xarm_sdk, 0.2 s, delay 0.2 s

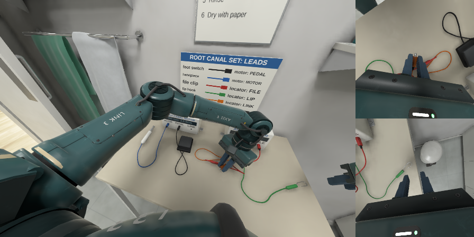R 428 -398 966, 31 0 -95, 1 -100 0, 30. L 397 -58 920, -20 23 -95, 70 71 2, 13. Base. Camera 110 28 1353, 74 26 -63, 33 -94 0
right.set_servo_cartesian([428.3, -397.7, 966.0, 179.8, -18.1, 0.4])
right.set_gripper_position(229)
left.set_servo_cartesian([396.5, -58.3, 920.4, 178.6, -17.8, 136.0])
left.set_gripper_position(97)
base.move(0.0, 0.0, 0.0)

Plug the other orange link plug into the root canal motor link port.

right.set_servo_cartesian([428.3, -397.6, 966.0, 179.7, -18.1, 0.4])
left.set_servo_cartesian([421.2, -17.0, 922.3, 178.6, -18.3, 103.2])
left.set_gripper_position(3)
base.move(0.1, 0.0, 0.0)
